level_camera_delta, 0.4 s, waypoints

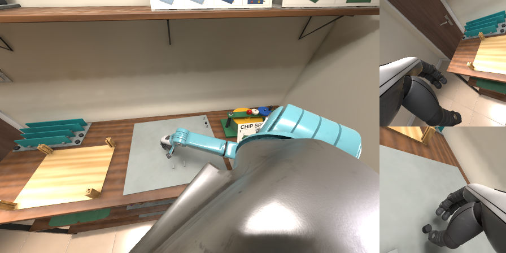R -123 640 400, 0 100 0, -73 0 68, 32, tips 15 23 124, 24 70 125, 6 71 125. L -558 239 -122, 0 100 0, 89 0 -45, 60, tips 15 -9 125, 23 -84 126, 7 -85 126. Base. Head -49 48. Camera 703, 0 74 67, 100 0 0

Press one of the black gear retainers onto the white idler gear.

R501534500500500500501t500500500i500500500m500500500 L500500500500500500501t500500500i500500500m500500500
